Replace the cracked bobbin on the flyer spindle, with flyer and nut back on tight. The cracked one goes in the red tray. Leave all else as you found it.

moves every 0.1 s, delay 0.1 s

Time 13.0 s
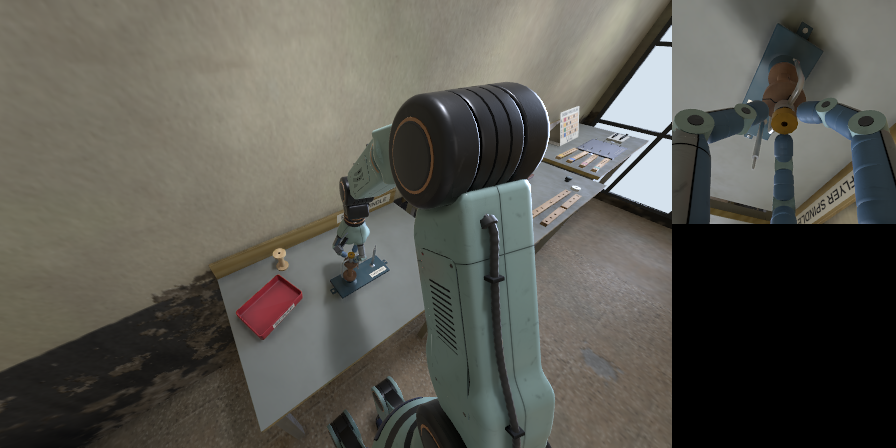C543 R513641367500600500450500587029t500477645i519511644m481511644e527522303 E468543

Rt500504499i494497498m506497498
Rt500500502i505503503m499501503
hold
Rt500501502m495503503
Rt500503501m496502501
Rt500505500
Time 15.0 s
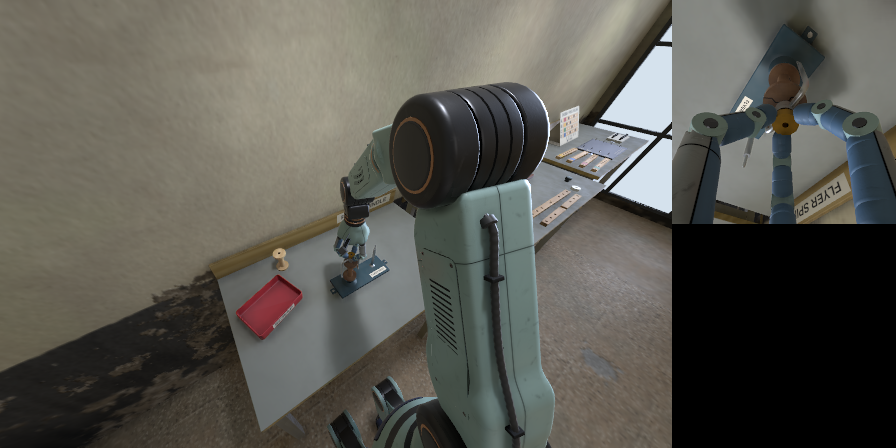C543 R513641367500600500435500576018t500484646i515509644m484507644e527523303 E468543

R499499501500452500500m518494491
R499499500500451500500
R499499500501450500500
R499499500501449500500i486490491
R499499500500451499500
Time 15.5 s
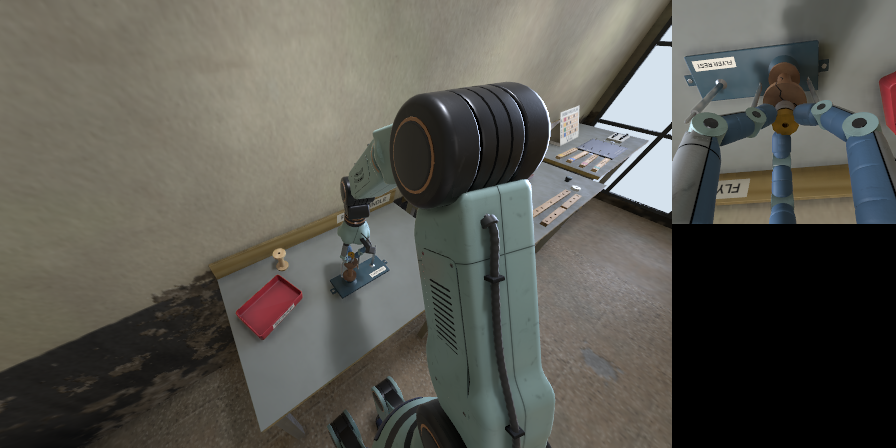C543 R513641367500600500400500498018t500484646i515509644m484507645e527522303 E468543

R499499500500452499500
R499499499501451500500
R499499499501450500500i486490491m518495490
R500499499500451500500
R500499499500451499500
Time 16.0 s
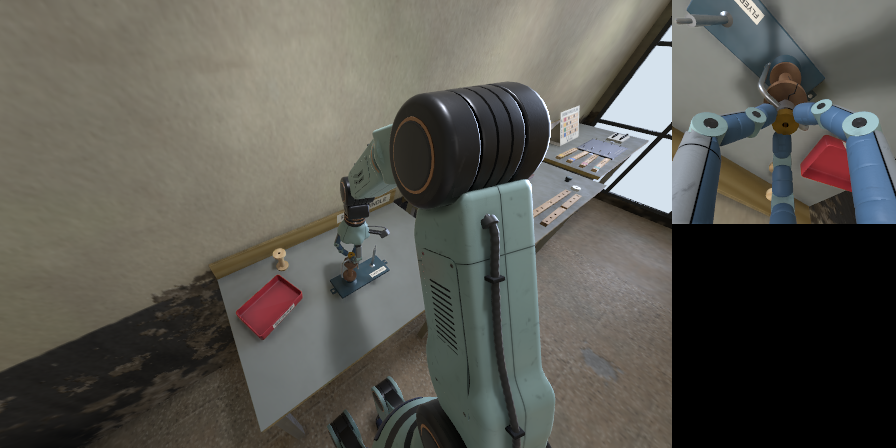C543 R513641367500600501440500420018t500484646i516509644m484507645e527522302 E468543

R500499498500459499500
R500499498500468500500
R501499499500482500500
R501499499500493500500
hold
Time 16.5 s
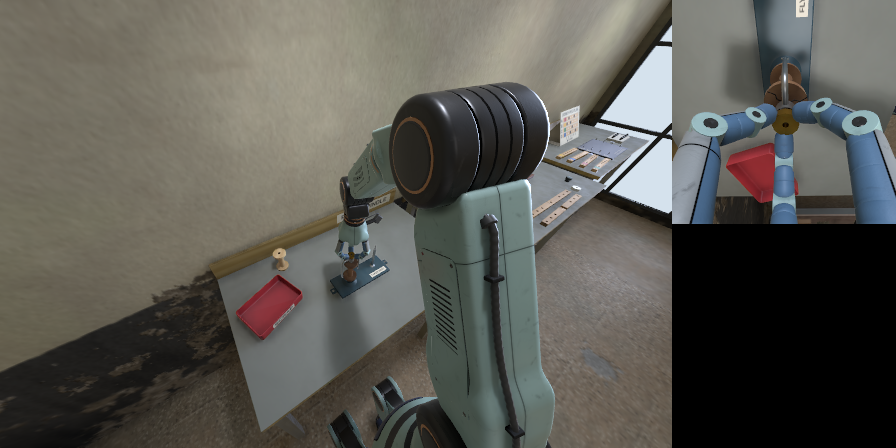C543 R513641367500600500501500400018t500484646i516507644m485509644e527522303 E468543

Ri484493492m516491491
Rt500511494i488495494m512493493
Rt500504498i496498498m504497498
Rt500499500i501500500m499501500
Rt500498500i502501500m498502500
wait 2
R500500499500502500500
R500500499500514500500i498499500
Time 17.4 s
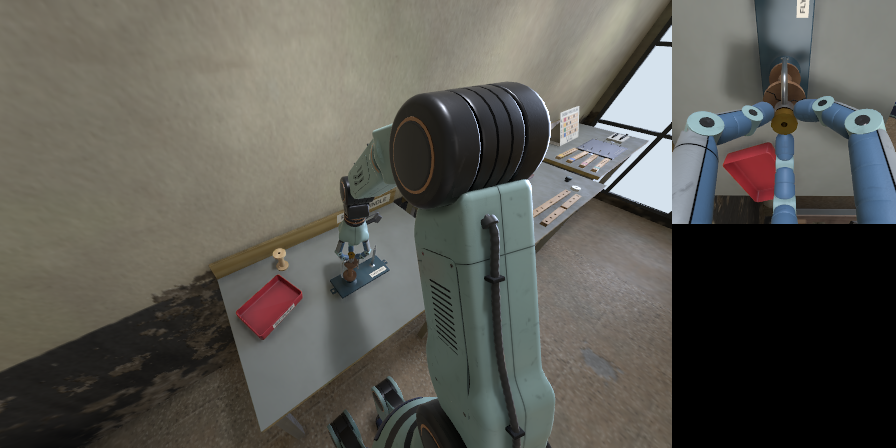C543 R513641367500600500503500400024t500481646i519508644m483511645e527522303 E468543

R500500500500528500500m501499500
R500500500500541500500m502499500
R500500500499550501500
R500500500499554501500
R500500500500556500500t500501499
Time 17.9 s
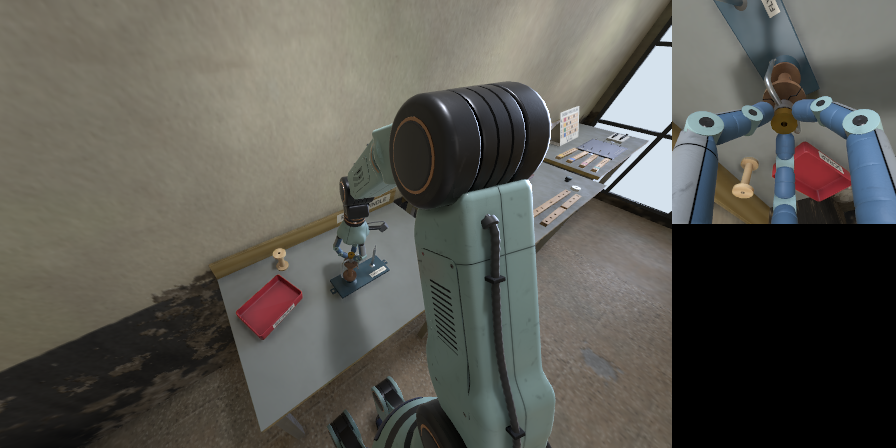C543 R513641367500600500447500415022t500481646i518507644m484511645e527522302 E468543

R500500500500555500500
R500500500499555500500
R500500500499555501500i498500499m501499499
R500500500500555501500
R500499500500555500500m501498499
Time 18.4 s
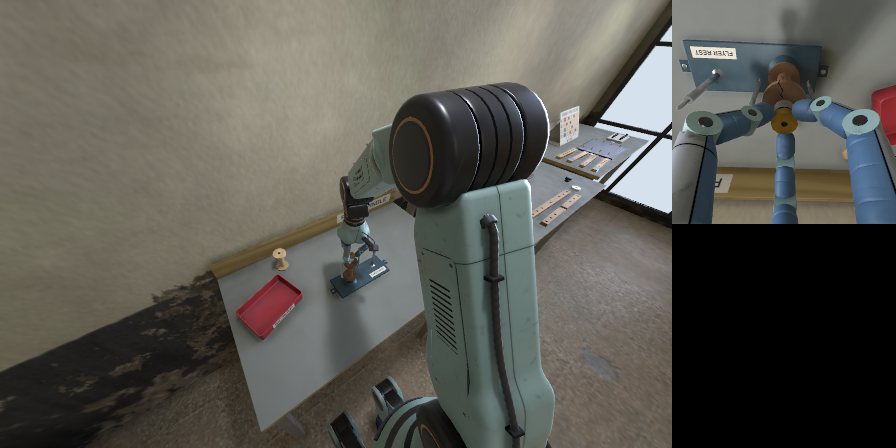C543 R513641367500600500400500503022t500481646i518506644m484511645e527522303 E468543

R500499500500555500500
R500500500500556500500
R500500500499556501500i497500500
R500500500499555501500
R500500500500556500500i497500500
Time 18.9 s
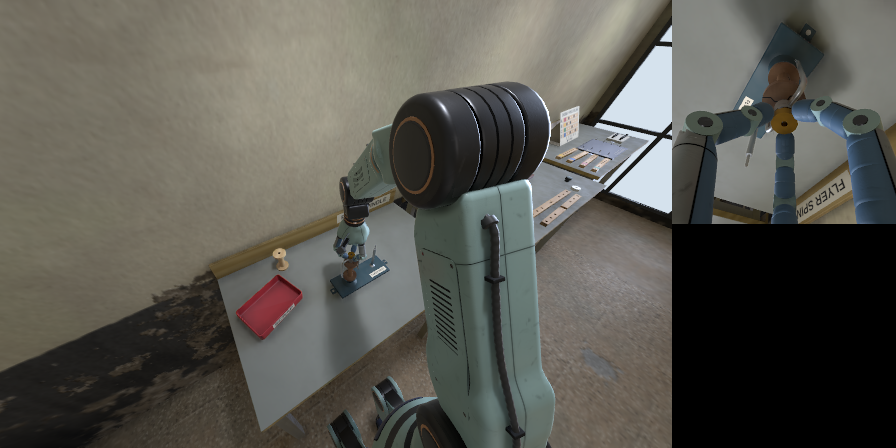C543 R513641367500600500451500587022t500481646i518506644m484510644e527522303 E468543

R500499500500555500500i497500499
R500499500500555501500
R500500500500555501500
R501500500500556500500i496502498
R501500500499555500500m501497500
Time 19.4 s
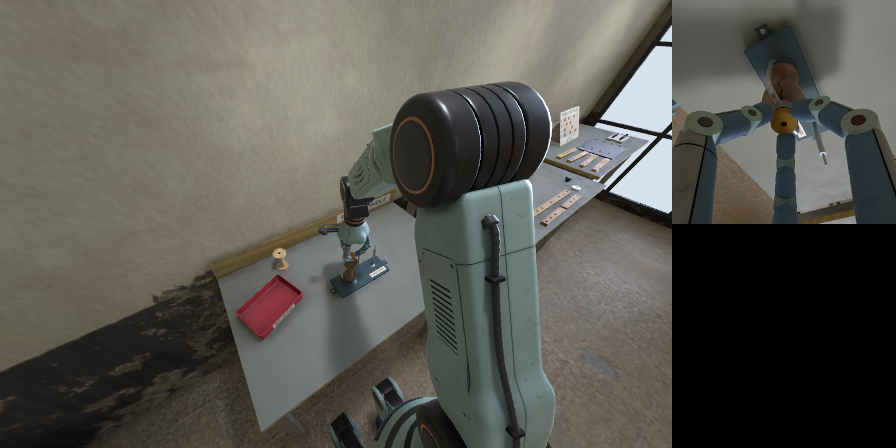C543 R513641367500600500551500586021t500481646i518505645m485511644e527522302 E468543

R500500500499555501500t500502500
R500500500500555500500i496504499
R501500500500556500500
R500500500500556500500i496504499m500496499
R500500500500556500500
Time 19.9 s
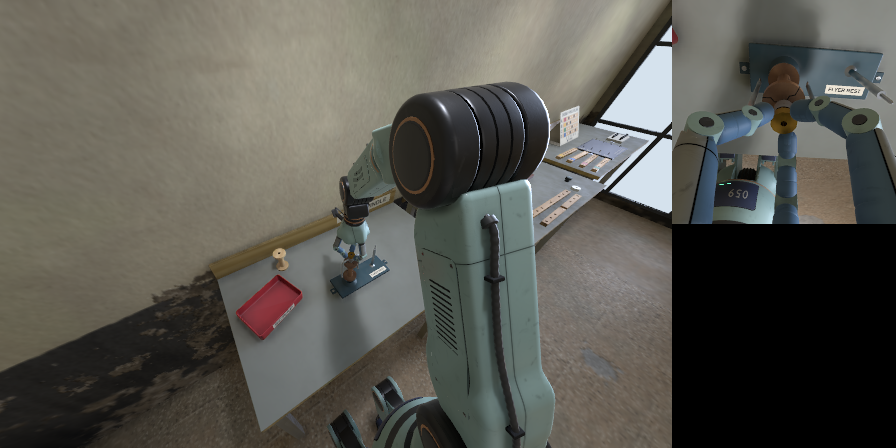C543 R513641367500600500600500500021t500481646i517505643m486512645e527522303 E468543

R500500500500556500500i496504500m499495499
R500500500500555501500t500503499i498506501m499495500
R500500499500547501500t500510495i491498497m508490495
R500500500500535500500t500517491i482490490m519487488
R500500500500520500500t500521488i477487485m523484484
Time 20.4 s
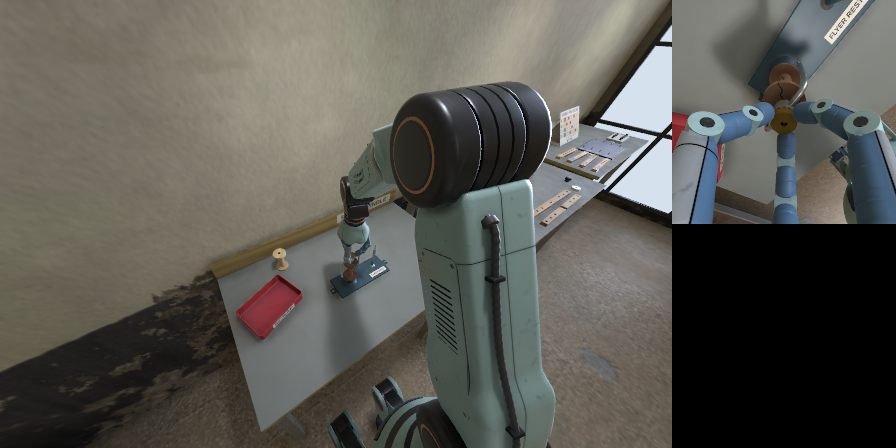C543 R513641367500600500555500417020t500482646i516508644m486511645e527522302 E468543

R500500500500507500500t500520489i478489486m520483485
Rm518482486
Ri477492486m517481486
R500499500500498500500t500519490
R500499500500486500500
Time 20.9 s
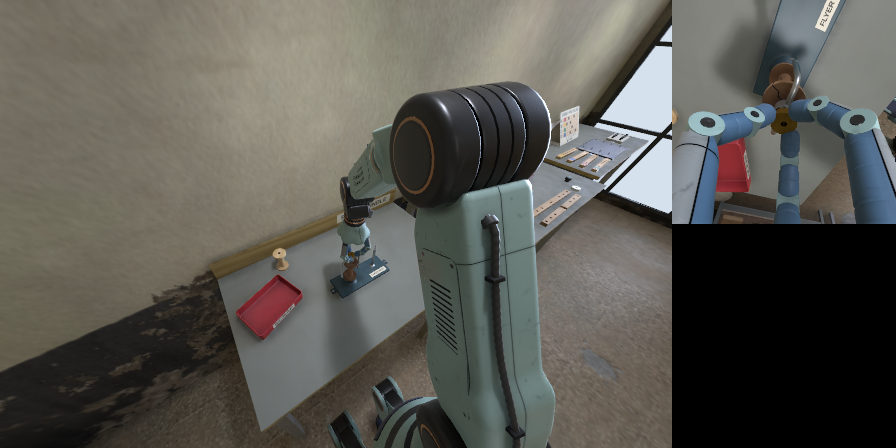C543 R513641367500600500540500408018t500483645i516504643m490513644e527522302 E468543

R500499500500472500500
R500499500500459500500
R500500500500449499500t500517491i481492489m517483487
R500500500500446499500t500515492i485491491m517488489
R499500500500445500500t500518491i485487490m522490487
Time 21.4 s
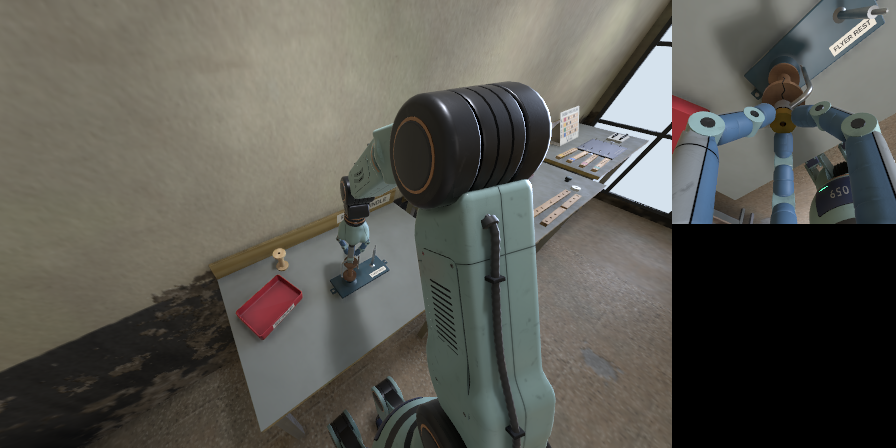C543 R513641367500600500584500445017t500483645i512509643m484507645e527522303 E468543

R499500499500444500500t500520490i484484488m527491484
R500500499501444500500
R500500499501445500500i482485486
R500500500500444500500m523487485
R500500500500446499500
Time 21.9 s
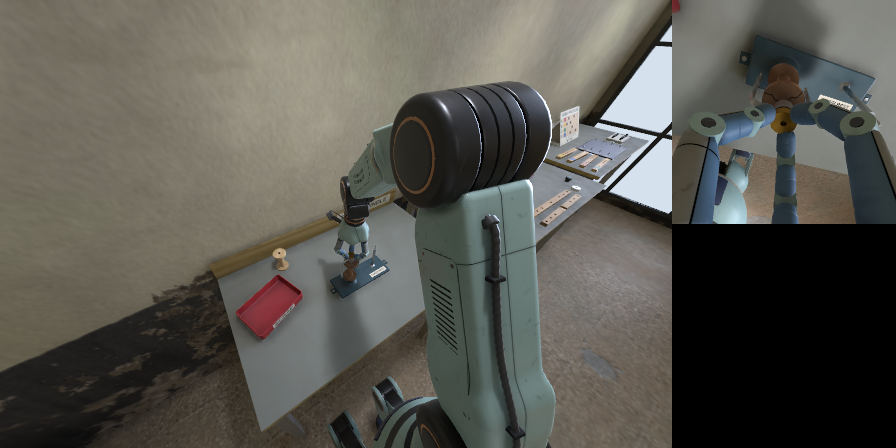C543 R513641367500600500589500545017t500483646i515506644m487510645e527522302 E468543

R500500500500445499500
R500500500500445500500i478491486m519483485
R500500500500445500500
R500500500501444500500i478492486m518481485
R500500500501445500500
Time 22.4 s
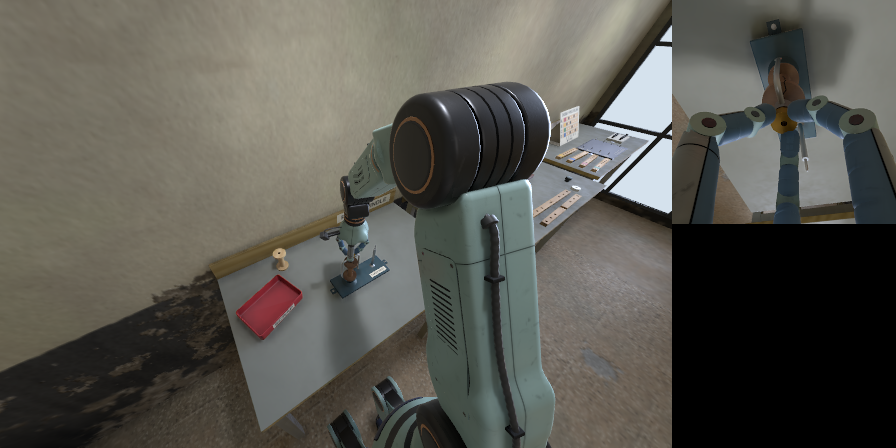C543 R513641367500600500507500600017t500483646i516503643m489513644e527522303 E468543

R500499500500446499500
R500500500500444499500
R501500500501444500500
R501500500501445500500i478492487m518481485
R500500500501445499500
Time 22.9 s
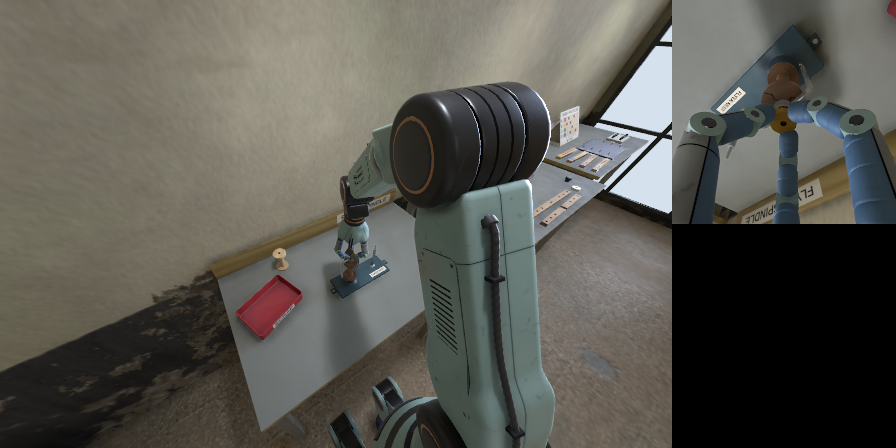C543 R513641367500600500418500557017t500483646i516504643m489512644e527522302 E468543

R500500501500446499500
R501500501500445500500
R501500501501444500500
R500500501501444500500
R500500501501445500500
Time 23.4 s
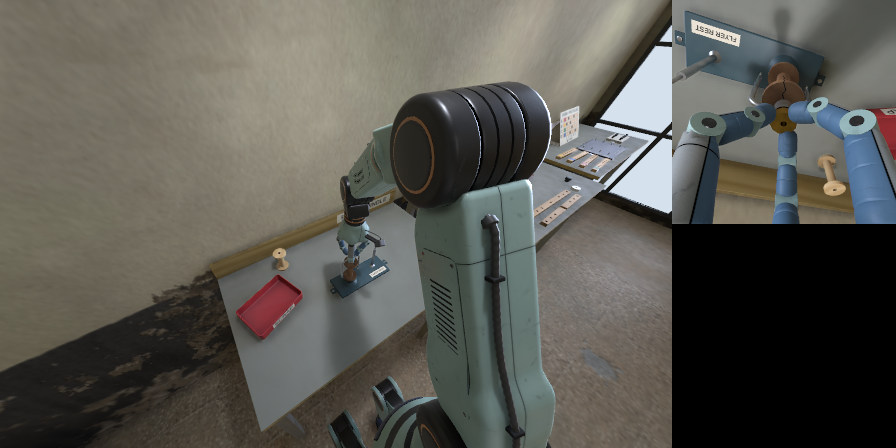C543 R513641367500600500409500458017t500483646i515505643m488511645e527522302 E468543

R500500501501445500500
R500499501501447499500
R500499501500454499500
R500500501500465500500i479492487m519480484
R500500501500481500500
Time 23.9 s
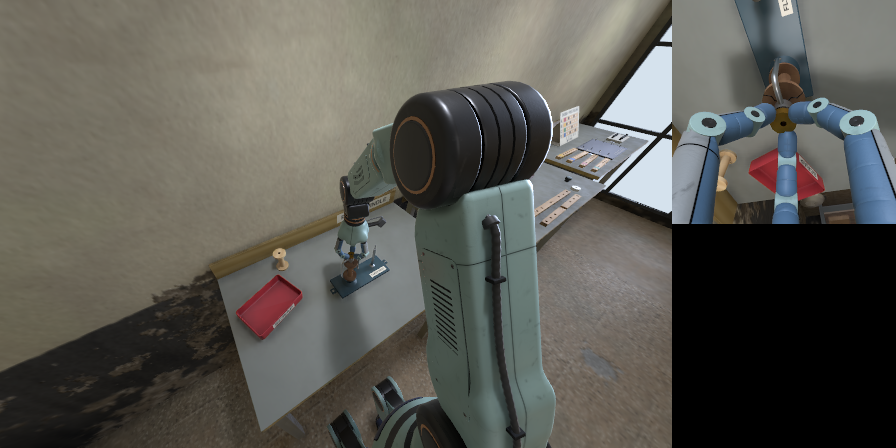C543 R513641367500600500485500401017t500483646i515505643m487511645e527522302 E468543

R499500500500493500500
R499500500
hold
Rt500515492i484493491m517487489
Rt500505498i494497498m506495497
Rt500499500i501500500m499500500
Rt500497500i502501500m498501500
hold
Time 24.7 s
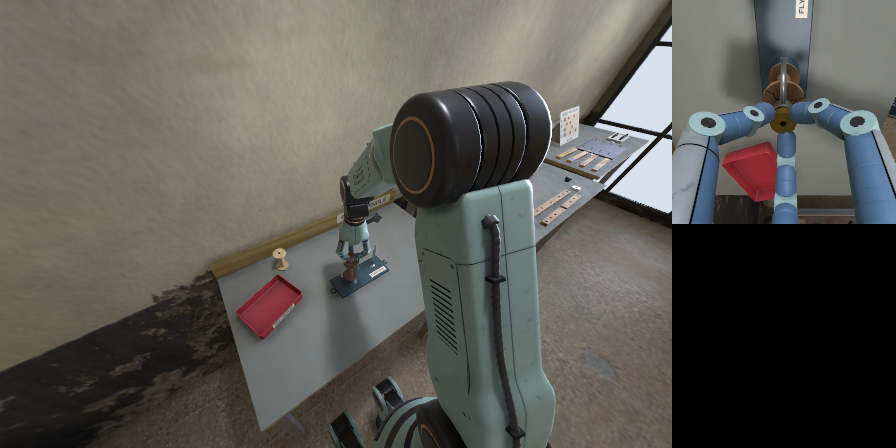C543 R513641367500600500503500400019t500482646i516506644m486511645e527522302 E468543

hold
R500500500500503500500
R500500500500514500500
R500500500500528500500
R500500500500541500500i499500499
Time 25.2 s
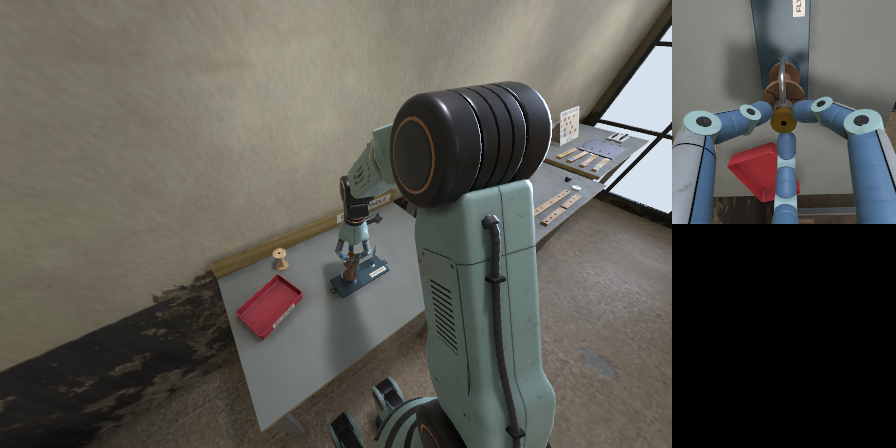C543 R513641367500600500493500400023t500480646i517507644m484512645e527522302 E468543

R500500500500551501500i498501499
R500500500500554501500
R500500500499554500500
R499500500499554500500
R499500501500555500500m500499500
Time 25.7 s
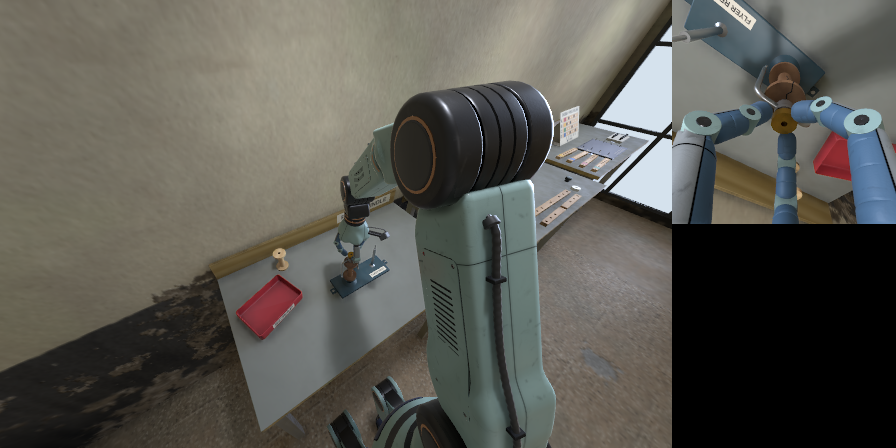C543 R513641367500600500417500444023t500480646i517506643m484513645e527522302 E468543

R500500501500555500500
R500500500500555501500i498502500
R500500500500556501500i497502500
R500500501499556500500
R500500501499554500500
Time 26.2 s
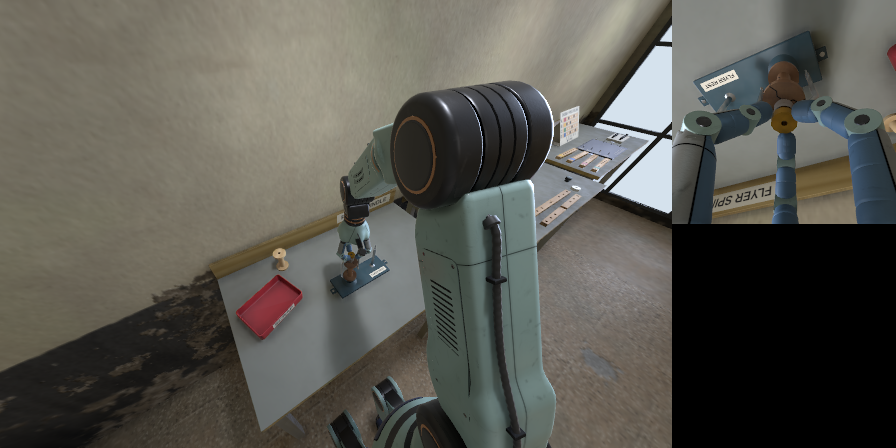C543 R513641367500600500410500544023t500480646i518506643m484512645e527522302 E468543

R500500501500555501500
R500500500500556501500
R500500500500556500500
R500500500500555500500i496502499
R501500501500556501500
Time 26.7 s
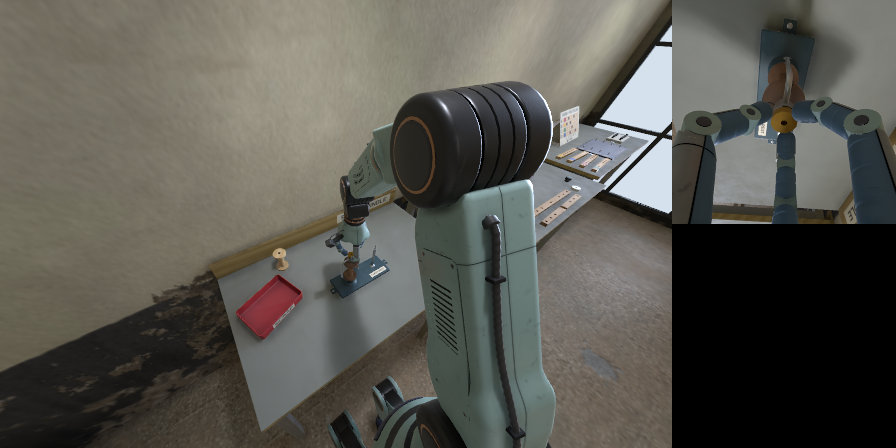C543 R513641367500600500491500600023t500480646i517507643m484512645e527522302 E468543

R501500500499556501500
R500500500499554500500
R500500500500555500500
R501500500500555500500
R501500500500555501500i498501500
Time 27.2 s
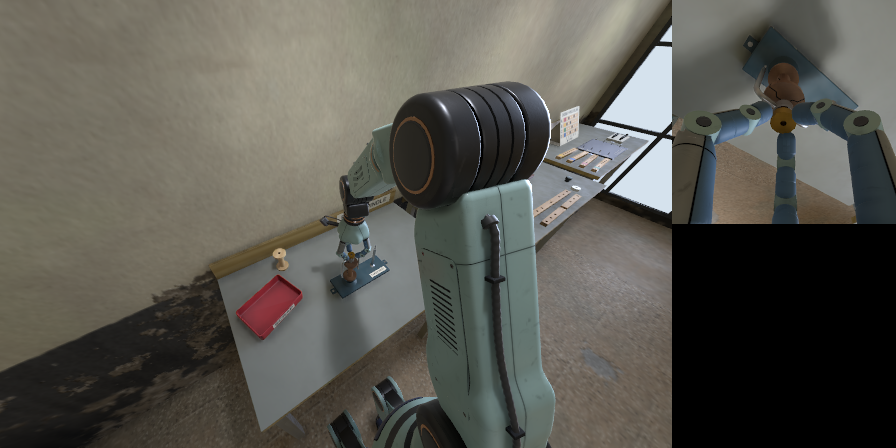C543 R513641367500600500582500558023t500480646i516507643m484512645e527522302 E468543

R500500500500555501500
R500500499499555500500i499500500
R500500499499555500500
R500501500500555500500
R500500500500553500500t500504501i504506503m501497501
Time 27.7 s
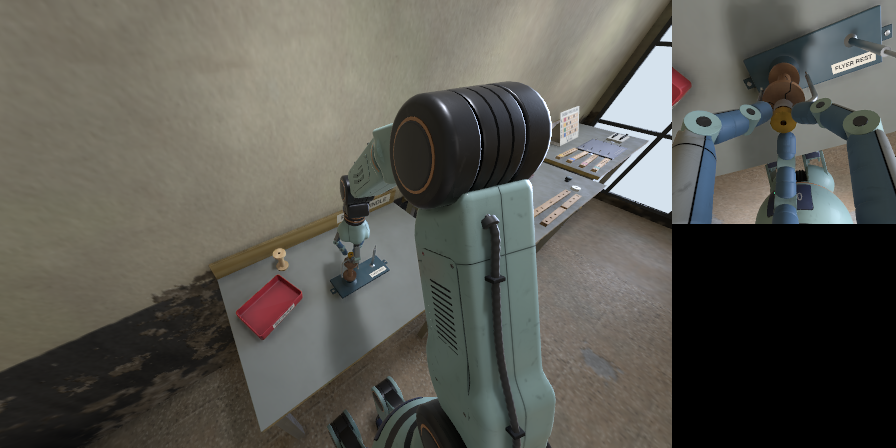C543 R513641367500600500591500459023t500480646i516507643m484512645e527522302 E468543

R500500499500545500500i504506503m496499501
R500500500500536500500i504505503
R500500500500521500500t500502499i499499500m501497499
Rt500507496i491495496m509494496
R500500500500501500500t500511494i485491493m516491493
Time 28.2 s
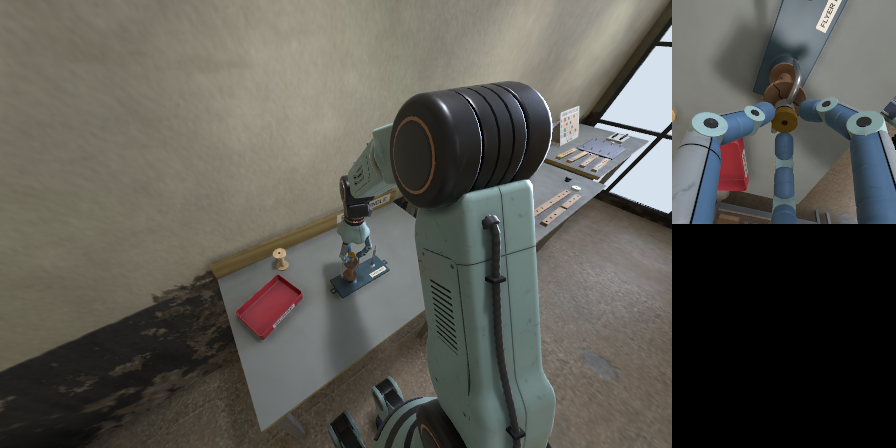C543 R513641367500600500540500408026t500482647i520512646m481511646e527522302 E468543

Rt500512494i486492493m515492493
R501500500500497500500t500512494m514492493
R501500500500486500500t500508496i493496497m509494496
R501500500500472500500t500509496m510494495
R501500500500458500500t500510495i492494496m512494494
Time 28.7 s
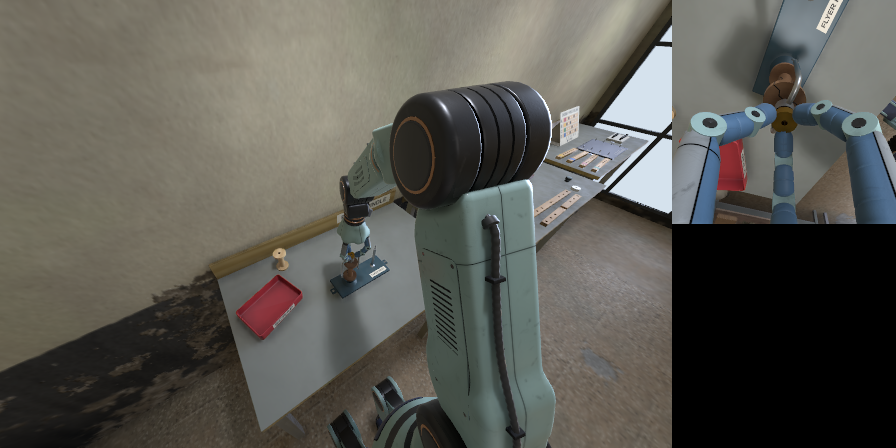C543 R513641367500600500547500411018t500483646i515509644m485508645e527522302 E468543

R500500500500450500500t500511495i490493495m514493493
R500500500500446500500t500512494i490492494m515493492
R501500500501444500500
R501499500501445500500
R500499500501445499500
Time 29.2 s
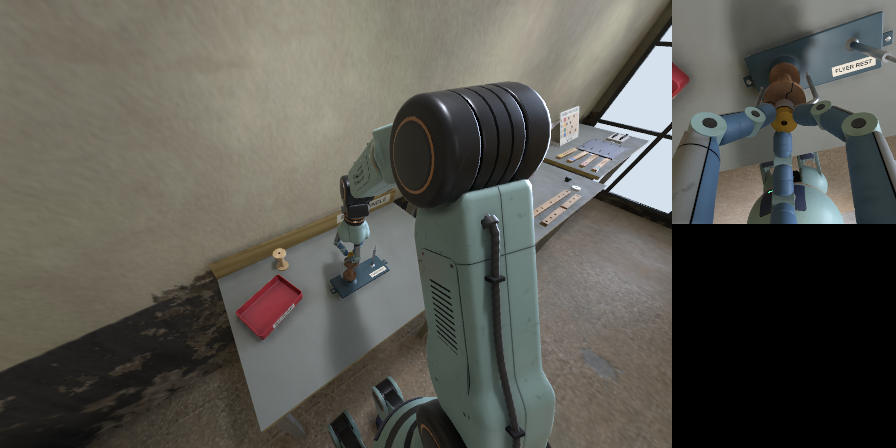C543 R513641367500600500599500484018t500483646i515509644m485508645e527522302 E468543

R500500500500444499500
R501500501500444500500
R501499501500445500500
R500499500500446500500
R500500501500444500500
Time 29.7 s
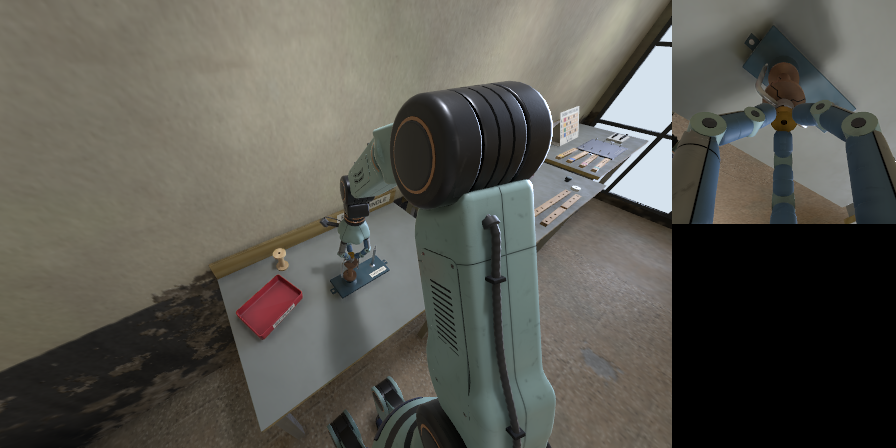C543 R513640367500600500565500576018t500483646i515508644m485508645e527522302 E468543

R500500501501444500500
R500499500501445500500
R500499500500444499500
R500499501500445499500
R500500500500446500500i490492495
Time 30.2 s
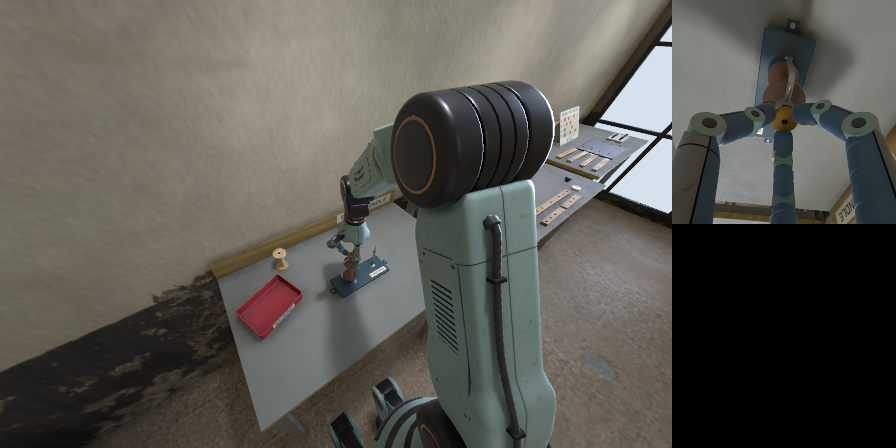C543 R513640367500600500466500594018t500483646i515508644m485508645e527522302 E468543

R500499500501445500500
R500499500501444500500
R500499500500444499500
R500500500500445499500
R500500500500445499500
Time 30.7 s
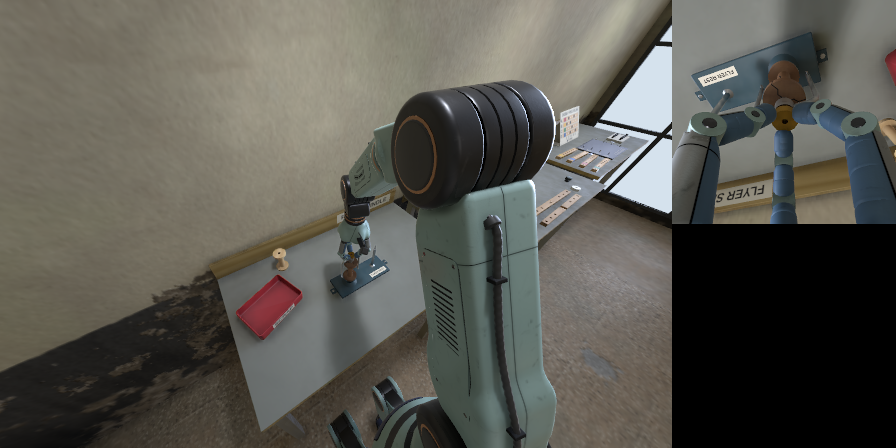C543 R513640367500600500402500518018t500484646i516508645m486508645e527522302 E468543

R500499500501446500500
R500499500501445500500i489492494m513491493
R500499500500444499500
R500500500500444499500
R500500500500445500500
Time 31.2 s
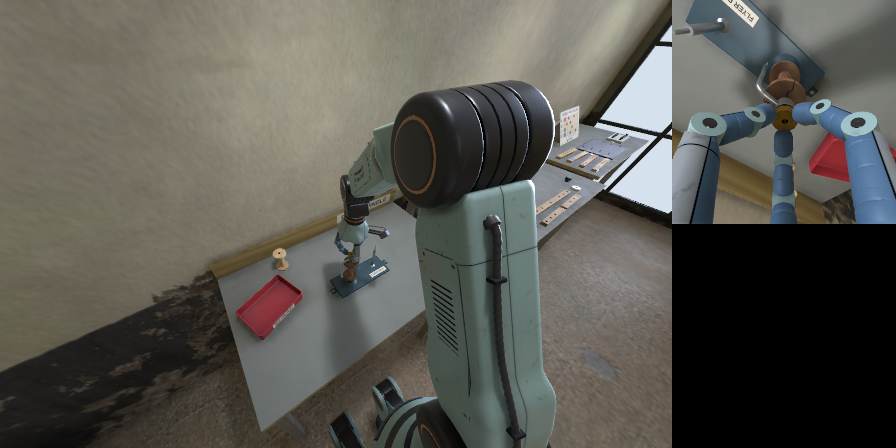C543 R513640367500600500434500425018t500484646i515508645m485508645e527522302 E468543

R501499500501454500500
R501500500501465500500
R500500500500481500500
R500500500500494500500
Rt500509496i493493496m512493494
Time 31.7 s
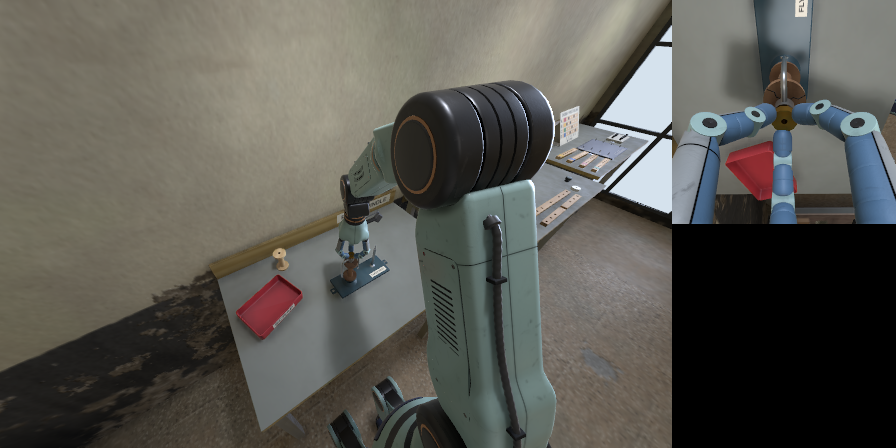C543 R513640367500600500502500400018t500484646i515508645m485507645e527522302 E468543

Rt500507497i495494497m510495495
Rt500506498i497496498m507496496
Rt500502499i498499499m503499499
Rt500499500i500501500m499500500
Rt500497499i502502500m497501500
hold
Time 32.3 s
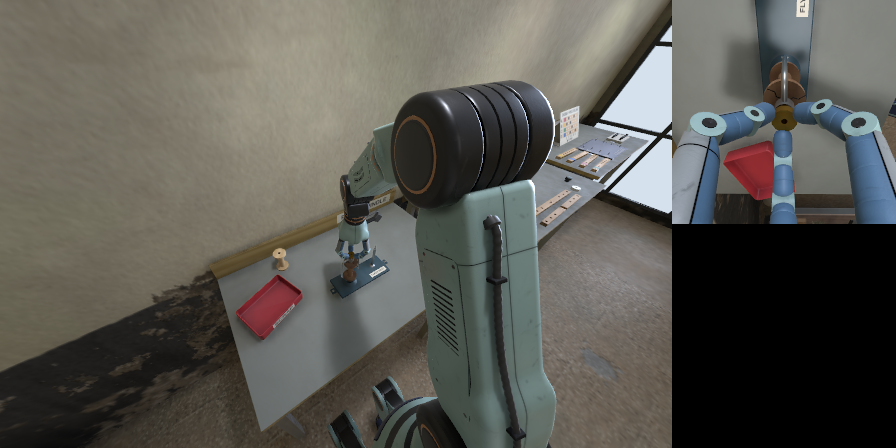C543 R513640367500600500503500400020t500482647i516509645m484508646e527522302 E468543

hold
R500500500500502500500t500499500i500499500m499501500
R500500500500513500500t500498501i501500501m499502501
R500500500500527500500t500498501i502501501
R500500500500541500500t500498501m499502501
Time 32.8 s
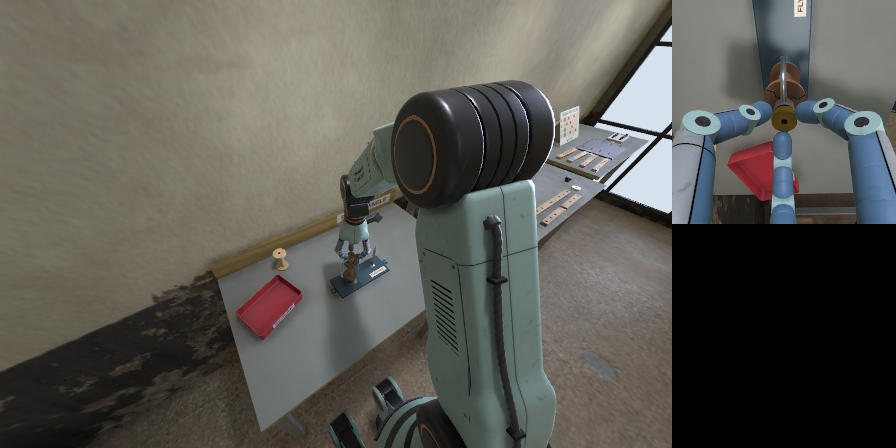C543 R513640367500600500494500400025t500479646i518510645m482509646e527522302 E468543

R500501500499551500500
R500501500499554500500t500499500m499501500
R500500500500555500500
R500500500500555501500i501501501
R500501500500556501500
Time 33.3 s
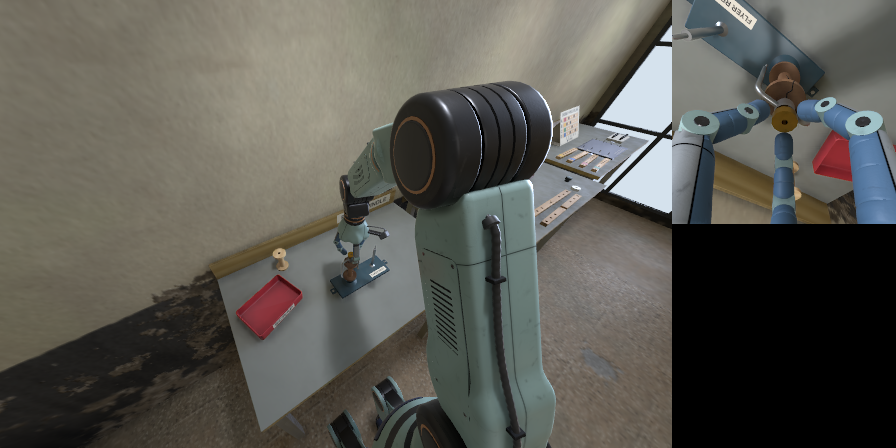C543 R513640367500600500418500443029t500477647i519511646m480511647e527522302 E468543

R500501500499556500500
R500500500499555500500
R500500500500555500500
R500501500500555500500
R500501500500555501500
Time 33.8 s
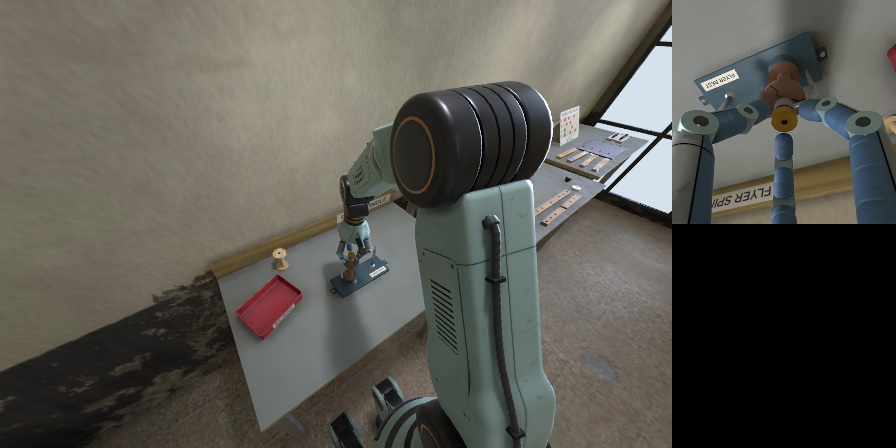C543 R513640367500600500410500543030t500477646i520512647m480511647e527522302 E468543

R500500500500555501500
R500500500500554500500
R500500500499555500500
R500501500499555501500
R500501500500555501500
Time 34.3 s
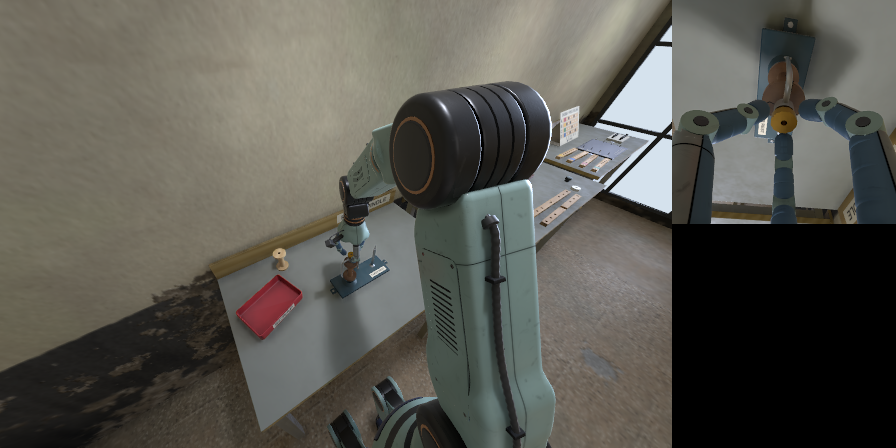C543 R513641367500600500491500600030t500477646i520512647m480511647e527522302 E468543

R500501500500555500500
R500500500500555500500
R500500500500556500500
R500500500500555501500
R500501500500555501500
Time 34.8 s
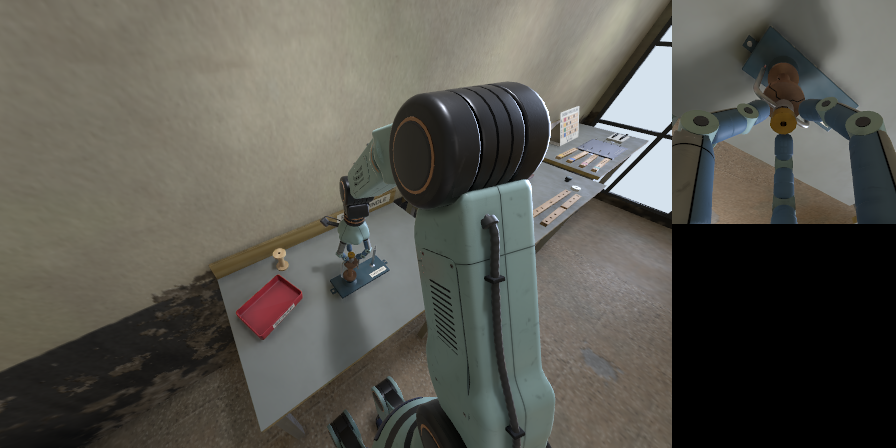C543 R513641367500600500582500557030t500477646i520512647m480511647e527522302 E468543

R500501500500555500500
R500500500499555500500
R500500500499555501500
R500501500500556500500
R500501500500554500500t500505500i495497500m504498500
